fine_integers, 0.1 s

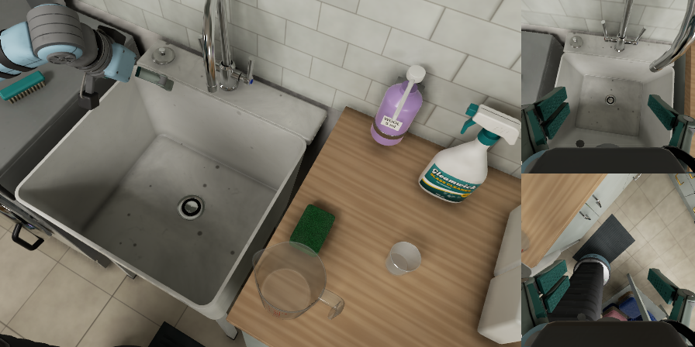R 552 -211 1128, 0 0 -100, 0 -100 0, 120. L 393 562 1134, 30 40 -87, 80 -60 0, 120. Camera 470 -2 1709, 13 46 -88, 96 -28 0
55158,-21068,112849,31395,1,16,11995,39289,56210,113377,-25295,-12694,-6747,12000

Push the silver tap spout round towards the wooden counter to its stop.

55170,-21070,112842,31405,-1,7,11999,41317,56765,112299,-24677,-12576,-7544,7999
